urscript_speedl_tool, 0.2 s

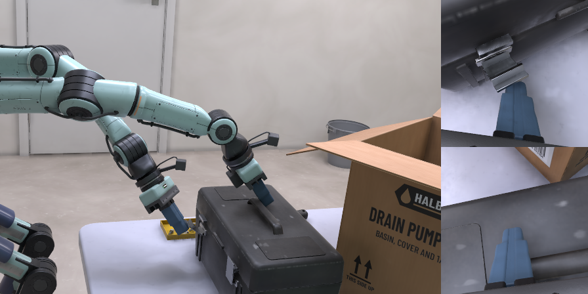R 158 536 1228, 57 81 17, 29 0 -96, 0. L -38 627 1222, 61 77 -21, -33 0 -95, 0. Camera 734, 3 32 95, 100 -9 0

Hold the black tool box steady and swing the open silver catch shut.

speedl(in_tool([0.000, 0.000, 0.000, 0.00, 0.00, 0.00]), a=5) # right
rq_move(255) # right
speedl(in_tool([0.064, -0.018, -0.039, 0.00, 0.00, 0.00]), a=5) # left
rq_move(255) # left
